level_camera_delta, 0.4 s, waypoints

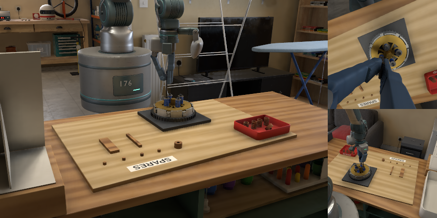R 17 271 1134, -1 100 -1, 99 1 -15, 4. Base. Camera 431, 0 32 95, 100 -1 0

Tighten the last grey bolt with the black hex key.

R497500500499452499496 B500500500
